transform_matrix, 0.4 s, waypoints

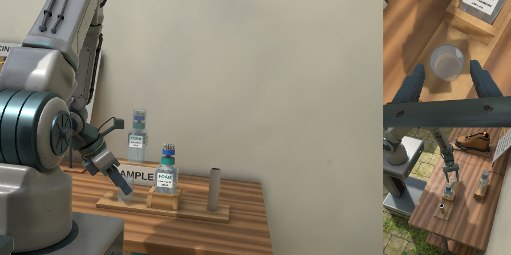R 505 -19 53, 35 -49 -80, -80 -59 1, 60. Base. Camera -476 -312 396, 98 12 -17, 14 -99 8
matrix: 0.478 -0.804 0.353 0.505 -0.637 -0.594 -0.491 -0.019 0.605 0.010 -0.797 0.053; gripper: 0.060
base: 0.000 0.000 0.000

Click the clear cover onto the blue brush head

matrix: 0.471 -0.805 0.360 0.511 -0.640 -0.593 -0.489 -0.027 0.607 0.000 -0.794 0.041; gripper: 0.063
base: 0.000 0.000 -0.001
